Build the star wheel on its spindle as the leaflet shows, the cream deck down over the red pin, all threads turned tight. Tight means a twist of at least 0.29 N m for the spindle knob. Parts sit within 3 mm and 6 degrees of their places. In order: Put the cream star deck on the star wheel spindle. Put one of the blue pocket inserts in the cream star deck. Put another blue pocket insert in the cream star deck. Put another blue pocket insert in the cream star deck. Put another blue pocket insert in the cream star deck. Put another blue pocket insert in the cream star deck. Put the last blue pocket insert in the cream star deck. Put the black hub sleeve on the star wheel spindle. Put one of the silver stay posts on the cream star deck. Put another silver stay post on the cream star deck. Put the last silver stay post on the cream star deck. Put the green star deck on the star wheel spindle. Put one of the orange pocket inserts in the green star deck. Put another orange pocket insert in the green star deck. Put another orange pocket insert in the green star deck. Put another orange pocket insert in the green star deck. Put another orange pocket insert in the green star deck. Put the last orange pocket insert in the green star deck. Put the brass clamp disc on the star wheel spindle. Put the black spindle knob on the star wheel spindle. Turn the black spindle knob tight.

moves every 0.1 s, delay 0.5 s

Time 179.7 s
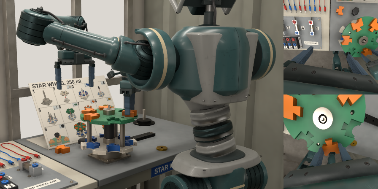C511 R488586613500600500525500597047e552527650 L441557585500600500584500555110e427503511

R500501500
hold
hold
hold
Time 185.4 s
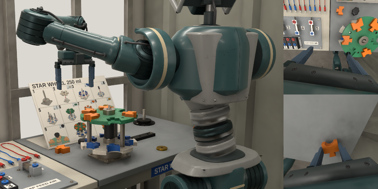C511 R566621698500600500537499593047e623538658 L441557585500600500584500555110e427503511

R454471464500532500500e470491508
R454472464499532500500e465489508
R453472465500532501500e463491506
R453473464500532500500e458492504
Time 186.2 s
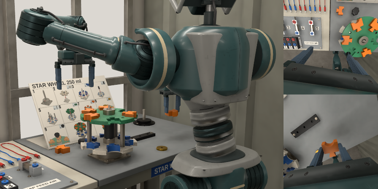C511 R530596670500600500594500533047e603531664 L441557585500600500584500555110e427504511

R452481463500533500500
R452487464500533500500
R454494465500531500500
R462502471500525501500
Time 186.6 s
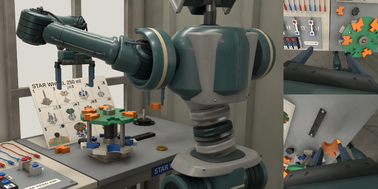C511 R510585654500600500599500487047e584527663 L441557585500600500584500555110e427503511

R473508479500519501500
R485511488500511501500
R494510495500505501500
R499506500
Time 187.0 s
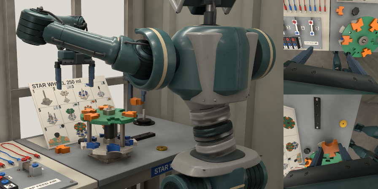C511 R490579639501600500583499444047e562525656 L441557585500600500584500555110e427503511

hold
R500500500
hold
hold
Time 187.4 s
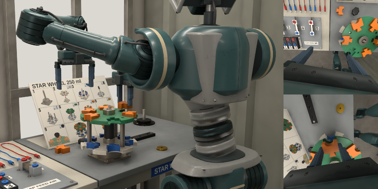C511 R482583633500600500571500430047e554527652 L441557585500600500584500555110e427503511

R501500500503500504500
R502501500507500507500
R502502500506500506500
R501503500
R500504500
R501503499499500498500
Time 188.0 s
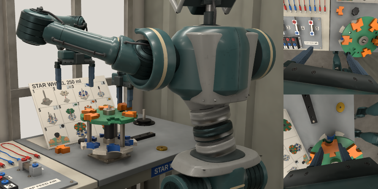C511 R482583633499600501571501430047e555527652 L441557585500600500584500555110e427503511

R500502499496500496500
R500503500493500494500
R499505500494500495500
R499506500
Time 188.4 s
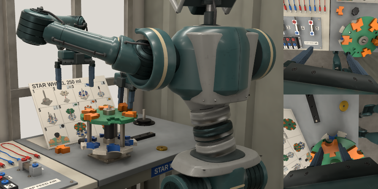C511 R483584633492599507571510430047e557527654 L441557585500600500584500555110e427503511

R500505500
R500503500
R500502501500500500512
hold
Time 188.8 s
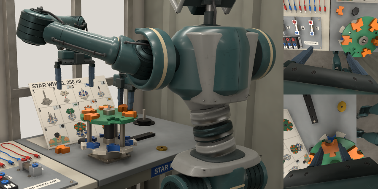C511 R483586633499600501571501430047e555529652 L441557585500600500584500555110e427503511

hold
hold
hold
hold
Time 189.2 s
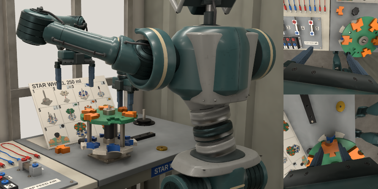C511 R483587633500600500571500430047e555529652 L441557585500600500584500555110e427503511

R501494501 L498505505500495500460
R503487503 L495511511500488500460
R510482513 L490522520500478500460
R518482524 L486531528500470500463
R529488537 L484540534500463501500e495508534
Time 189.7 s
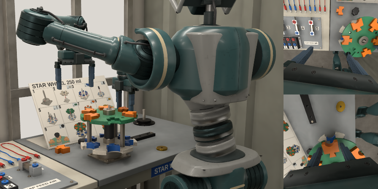C511 R483588633500600500571500430059e555530652 L441557585500600500584500555110e427503511

R537495547 L482545538500458501500e497509542
R542502553 L482548540501457500500
R543507555 L481549540501457501500
R543511555 L482550538501457501500
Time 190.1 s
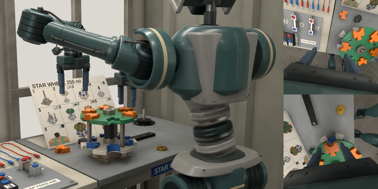C511 R487581638499600500571500430059e560526655 L437565592500600500565500576078e426503518

R542513553 L482550538501458501500
R540515550501500499500 L482550537501460501500
R535516545 L483549535501462501500
R526513533 L486545529501468500500
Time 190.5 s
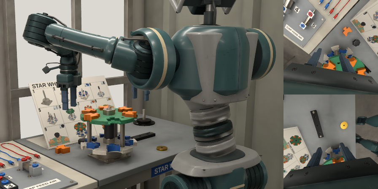C511 R503581659499600500571500430059e578526662 L429584608500600499510500600059e425508536

R516508521 L489539523501475500500e514526531
R507504509 L493527514501485501500
L497517507500493501500
L499508502
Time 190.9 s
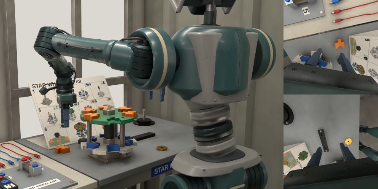C511 R520587680500600500571500430059e592529664 L422605623500600499454500589059e429519555

R500499500
L500500500501500500500
hold
hold
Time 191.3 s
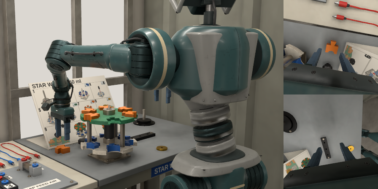C511 R524589686500600500571500430059e595530664 L419618630500600500433500575059e433528565

L499504501
L499510501
L499518502
L499521502
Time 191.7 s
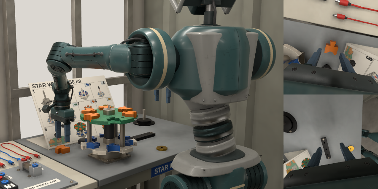C511 R524589686500600500571500430059e595530664 L419618630500600500433500574059e433528565

L499518501
L499512500
L500506500
hold
